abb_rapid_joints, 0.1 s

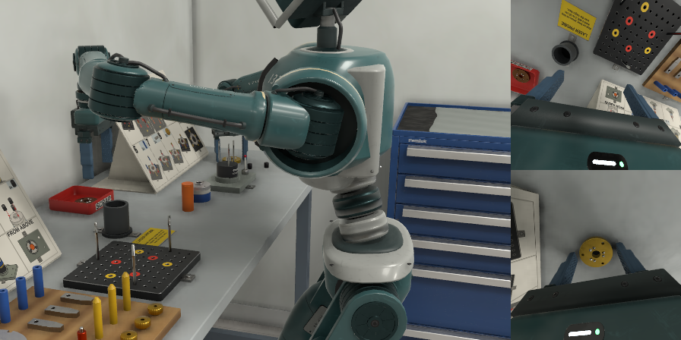R joints 73 89 -95 62 -80 71 40, 309 -694 14, -1 0 -100, -93 -36 1, 72. L joints 102 15 -94 82 -79 91 -113, 483 21 188, 0 0 -100, 0 100 0, 110. Torso joints 401. Base. Camera 28 1324 570, 10 -95 -28, -99 -10 1
T_ROB_R: MoveAbsJ [72.8,89.2,-94.7,61.9,-79.9,71.4,39.9], vmax, fine, tool0;
T_ROB_R: g_MoveTo 71.9;
T_ROB_L: MoveAbsJ [101.7,15.0,-93.6,82.5,-78.8,90.9,-112.7], vmax, fine, tool0;
T_ROB_L: g_MoveTo 110.0;
Set_torso [401.4];
Set_base [0.0,0.0,0.0];

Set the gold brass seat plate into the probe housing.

T_ROB_R: MoveAbsJ [72.8,89.0,-94.7,61.6,-79.9,71.4,39.3], vmax, fine, tool0;
T_ROB_R: g_MoveTo 31.9;
